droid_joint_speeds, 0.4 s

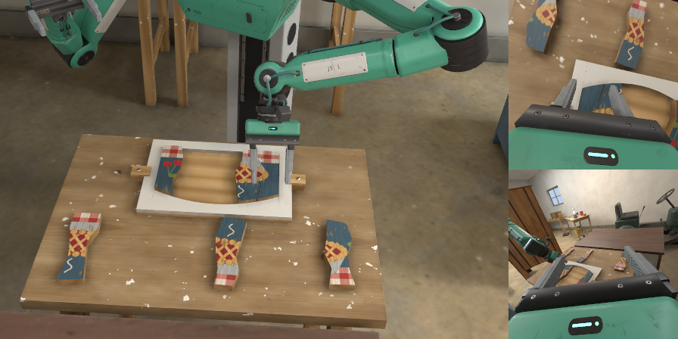R joints 16 28 7 137 -102 65 -12, 496 -180 304, 58 81 -7, 81 -58 -5, 110. L joints 100 59 -121 133 46 -79 -70, 501 300 69, 47 23 -85, 43 -90 0, 60. Torso joints 587. Camera 1503 689 1016, -70 -30 -65, -42 90 4

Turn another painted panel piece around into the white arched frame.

[0.01, 0.00, 0.00, 0.00, 0.00, 0.00, 0.00, 0.00, 0.13, 0.53, -0.09, -0.38, 0.07, 0.62, -1.03, 0.46, -0.001]
